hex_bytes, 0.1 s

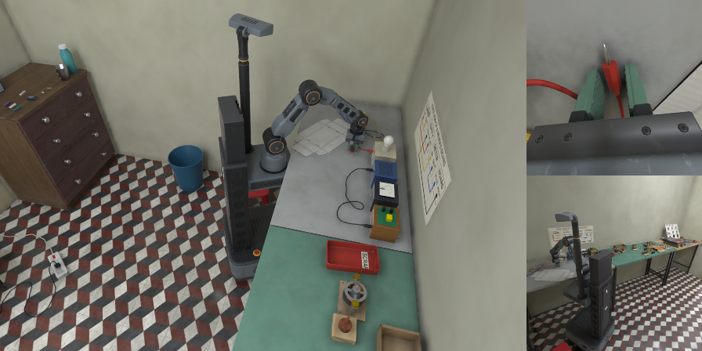R 507 1181 1470, -3 100 -7, -97 -1 24, 27. Base. Camera 1195, 0 69 72, 100 -1 0

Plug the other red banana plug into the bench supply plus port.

800800800800800800FDC800800800
